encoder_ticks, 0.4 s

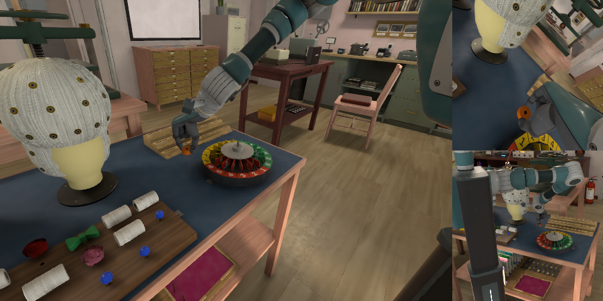R joints 76 101 -122 118 -164 42 -83, 329 -470 94, 0 0 -100, 82 -57 0, 13, tips 15 26 124, 16 64 125, 7 45 63, -10 42 57, -22 41 51. Torso joints 742. Base. Camera 272 102 414, -10 -86 -50, -100 9 4
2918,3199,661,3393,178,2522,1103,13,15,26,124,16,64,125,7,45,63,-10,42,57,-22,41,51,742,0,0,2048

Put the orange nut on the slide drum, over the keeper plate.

2797,3376,727,3380,302,2161,663,0,17,42,120,18,48,120,7,45,63,-11,43,55,-21,41,51,741,0,0,2048
